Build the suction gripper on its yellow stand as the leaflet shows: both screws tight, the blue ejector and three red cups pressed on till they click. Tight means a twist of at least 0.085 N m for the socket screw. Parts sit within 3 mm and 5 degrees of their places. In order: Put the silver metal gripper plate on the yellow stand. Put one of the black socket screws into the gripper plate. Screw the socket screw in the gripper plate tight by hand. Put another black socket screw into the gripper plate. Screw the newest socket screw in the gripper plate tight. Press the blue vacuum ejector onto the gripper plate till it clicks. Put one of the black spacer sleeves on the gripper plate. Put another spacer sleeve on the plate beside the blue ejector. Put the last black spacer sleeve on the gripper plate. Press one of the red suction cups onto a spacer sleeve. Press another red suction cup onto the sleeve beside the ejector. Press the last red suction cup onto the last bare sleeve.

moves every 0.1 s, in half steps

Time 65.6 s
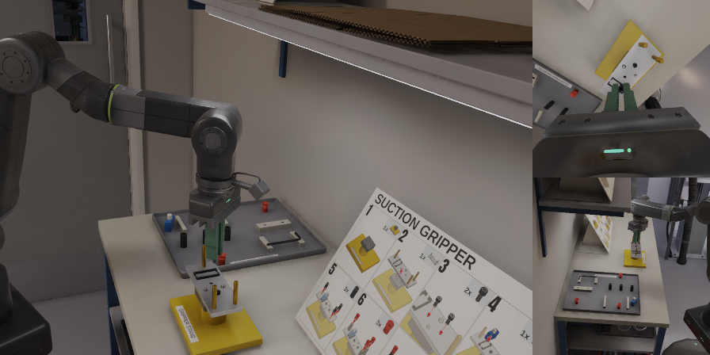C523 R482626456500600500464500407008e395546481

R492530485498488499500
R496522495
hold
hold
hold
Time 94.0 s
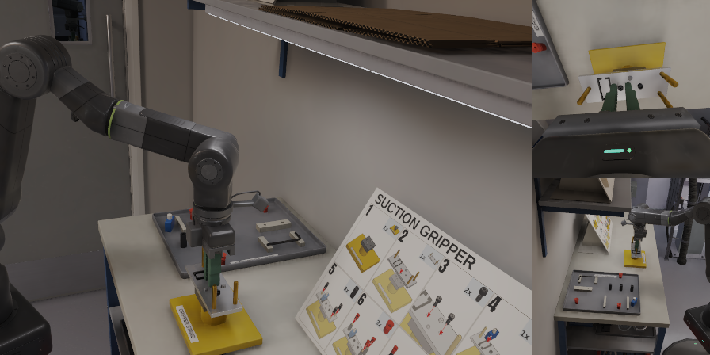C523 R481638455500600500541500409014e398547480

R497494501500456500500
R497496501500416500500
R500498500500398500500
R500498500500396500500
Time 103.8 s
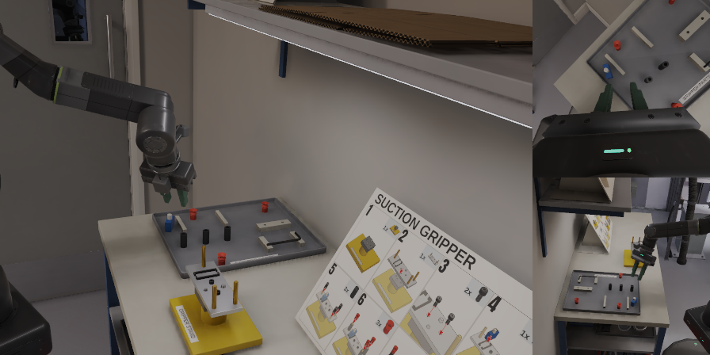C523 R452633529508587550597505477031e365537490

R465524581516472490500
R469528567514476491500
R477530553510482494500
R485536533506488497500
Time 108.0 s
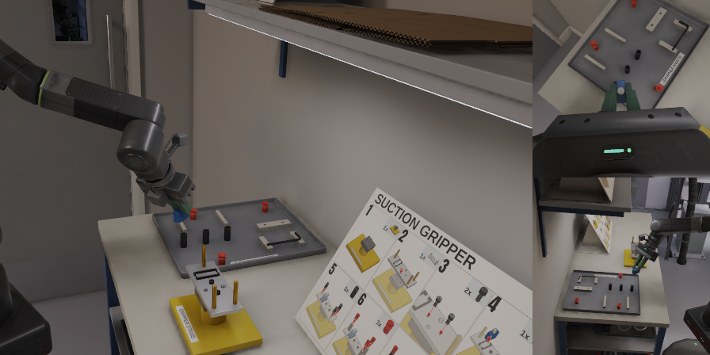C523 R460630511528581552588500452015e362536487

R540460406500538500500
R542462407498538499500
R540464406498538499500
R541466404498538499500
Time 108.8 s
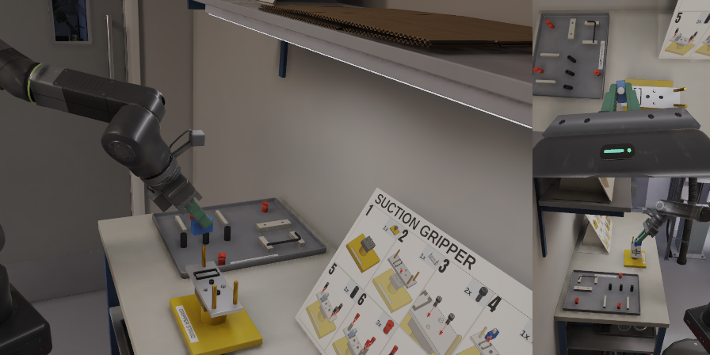C523 R477616470551581530550501414015e364537483

R519542451498520499500
R511560474500512500500
R504560488
R500548496
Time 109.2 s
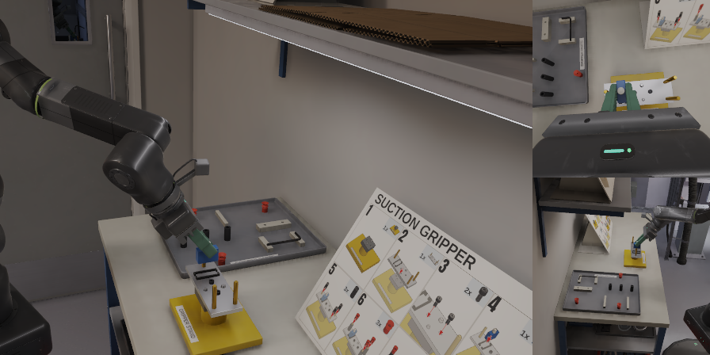C523 R480628463554581525541501409015e371538480

R497526501498500499500
hold
R498498504
hold
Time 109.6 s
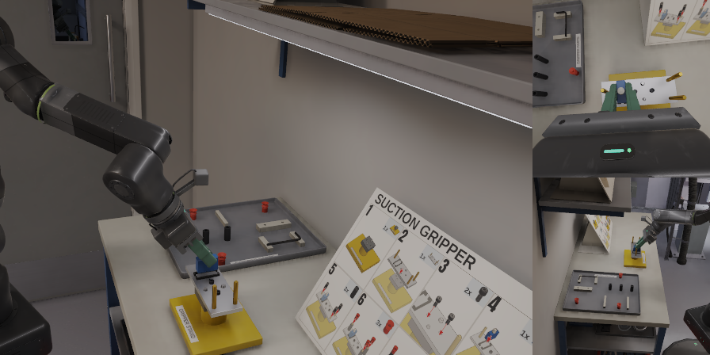C523 R480631463554581524541500409015e372538480

hold
hold
hold
R496498503
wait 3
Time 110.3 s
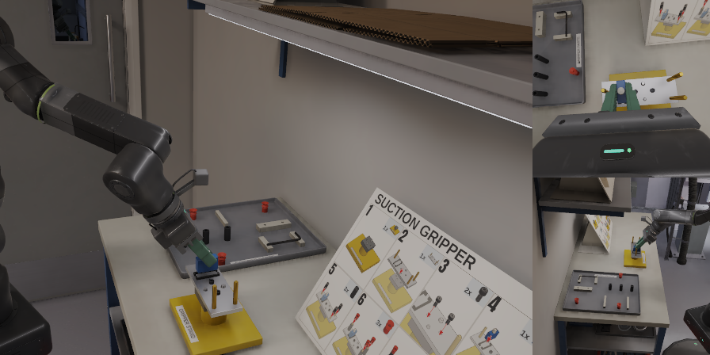C523 R480631463554581524541500409015e372538480

R499508502
R499514502
R499510502
R499502502
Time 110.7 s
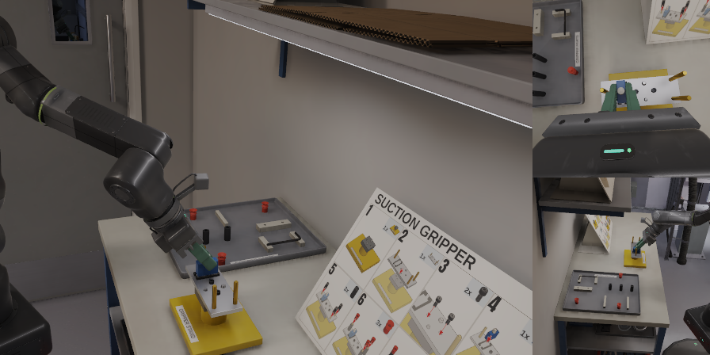C523 R480633463554581524541500409015e373539480

hold
R496500503
R496500500
hold
R498500499
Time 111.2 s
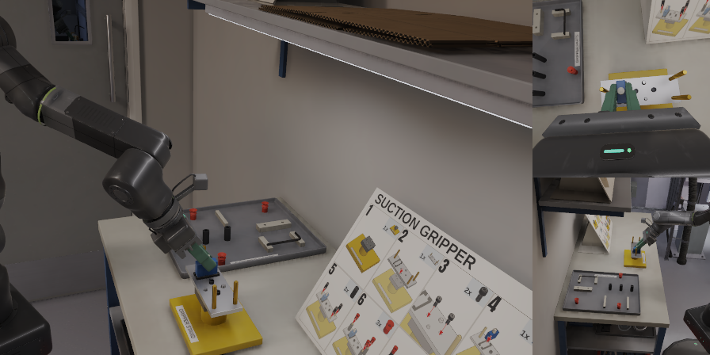C523 R480633463554581524541500409015e373539480

hold
R500500500
R502500501
hold
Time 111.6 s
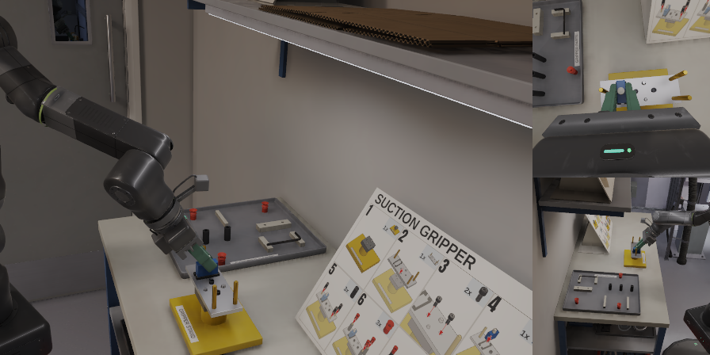C523 R480634463553581524541500409015e374539480

R499500502
hold
R497500501
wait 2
R499504502
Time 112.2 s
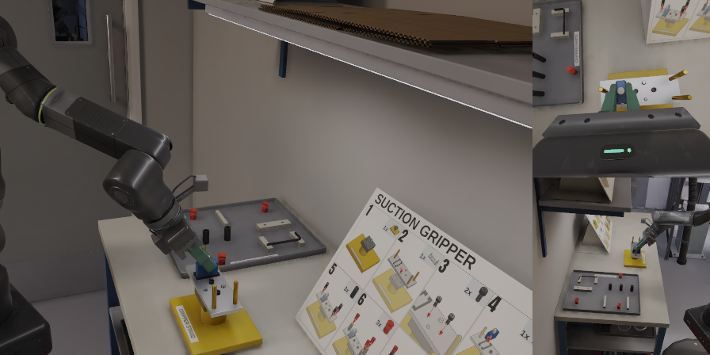C523 R480634463554581524541500409015e374539480

R501508503
R501512503499500502500
R501516503
R503520504
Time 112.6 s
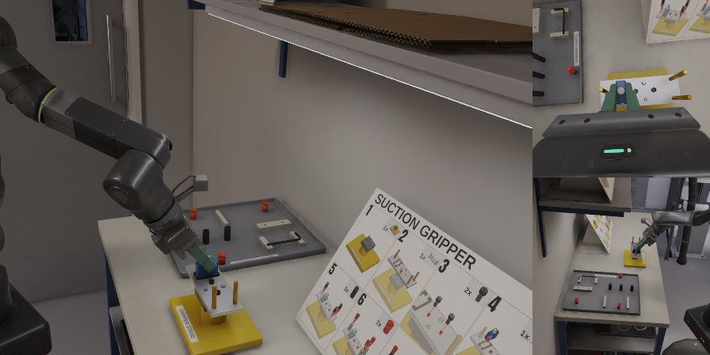C523 R480634463554581524541500409015e374539480

R503524504
hold
hold
R501516503
R501508503
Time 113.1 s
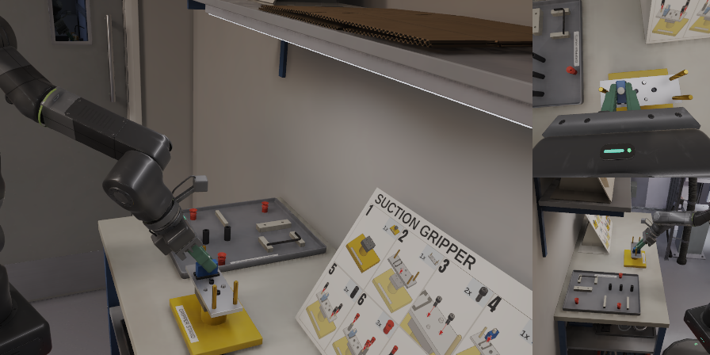C523 R480634463554581524541500409015e374539480

R499502502
R497496501500498500500
R497494501
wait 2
R497494501500500500510
R497494501500500500509
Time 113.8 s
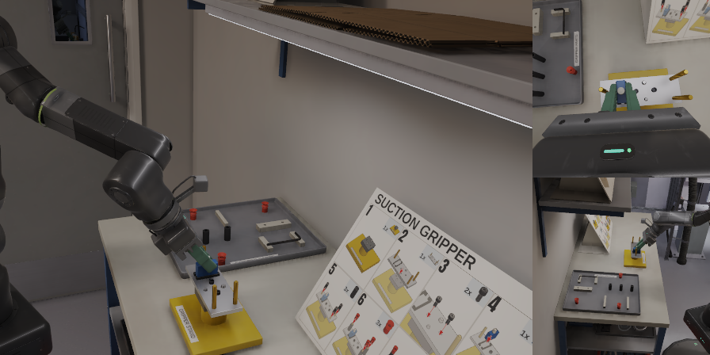C523 R480634463554581524541500409015e374539480

hold
hold
hold
hold
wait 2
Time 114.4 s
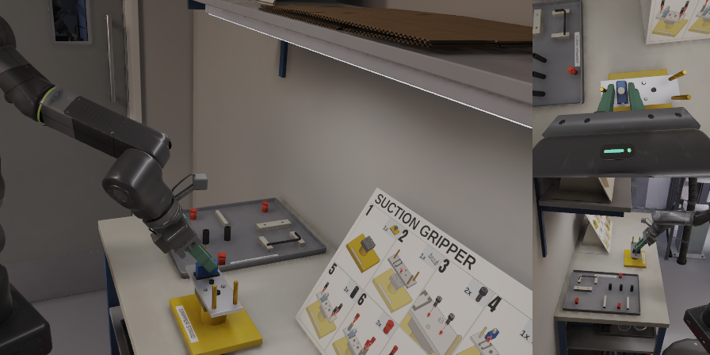C523 R480633463554580524541500409024e373538480

hold
hold
hold
R499478502
R499454506500498500506
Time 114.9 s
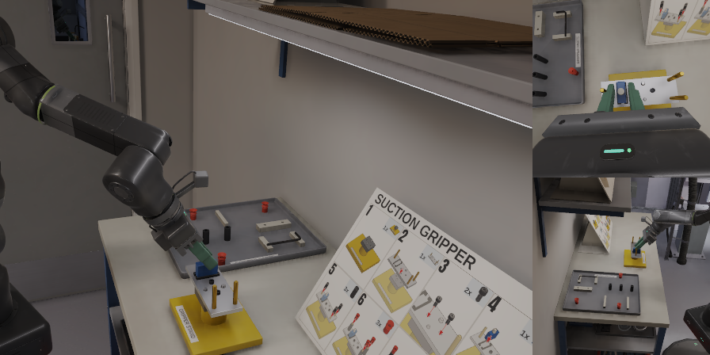C523 R480630463554581524541500409024e373538480

R498438530500496500500
R500440556500496500500
R504470583501494498500
R504506601501490498500
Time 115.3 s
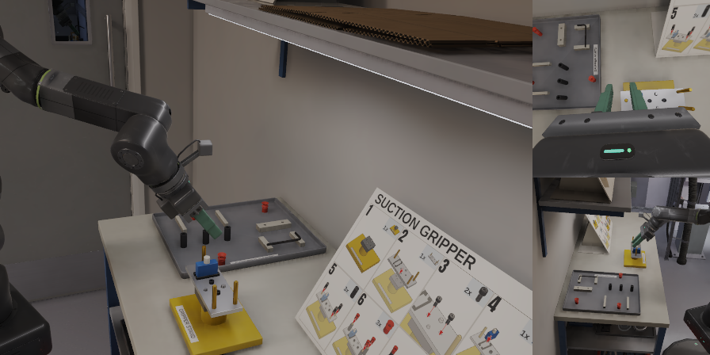C523 R481622476553580527545500411030e367537483

R504524608501490498500
R502528607501490498500
R502530607503490499500
R502532607503490499500
